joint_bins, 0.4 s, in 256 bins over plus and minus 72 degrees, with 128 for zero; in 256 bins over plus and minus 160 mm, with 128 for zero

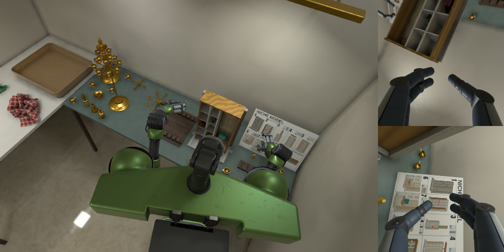R joints 32 7 110 20 -99 -34, 599 -399 1050, 90 17 -41, 42 0 91, 33, tips 0 -25 145, 12 24 147, -12 24 147. L joints 0 10 136 0 -80 -85, 610 128 1263, 72 -64 -28, 56 76 -33, 27, tips 0 23 146, 12 -21 147, -12 -21 147. Torso joints 709. Base. Camera -217 35 2276, 56 2 -83, 14 -99 6

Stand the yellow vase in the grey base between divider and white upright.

118 129 120 95 133 98 67 128 128 128 128 128 128 128 128 128 128 128 128 128 128 128 55 128 128 128 128 128 128 128 128 128 128 128 128 128
